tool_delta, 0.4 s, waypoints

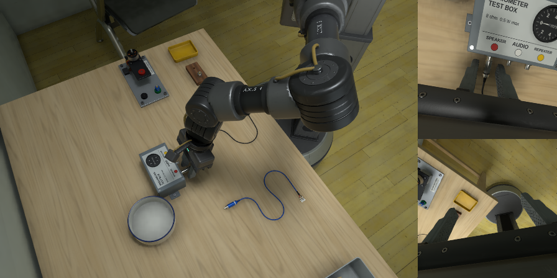R -144 621 989, 0 100 0, 20 0 98, 110. L -53 840 392, -22 97 -13, -48 0 88, 30. Camera 871, 0 87 50, 100 0 0

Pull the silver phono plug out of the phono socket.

R500500500 L500500500500500500470
